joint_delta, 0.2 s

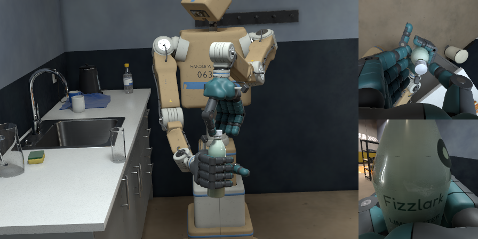R joints 34 -2 50 -62 29 144, 783 3 122, 81 58 9, 57 -81 14, 11, tips 0 -65 179, 43 -28 142, 14 -28 142, -14 -28 142, -43 -28 142. L joints 77 -4 49 12 -109 166, 693 -20 263, 16 -7 -98, 74 -65 17, 49, tips 0 39 180, 43 -35 184, 14 -35 184, -14 -35 184, -43 -35 184. Torso joints 627. Camera 2326 -108 772, -96 -3 -28, -2 100 -5

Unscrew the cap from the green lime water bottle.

R500500504483495517489t500500501i500494491m500494491r500494491l500494491 L513507506510482503499t500500500i500500500m500500500r500500500l500500500
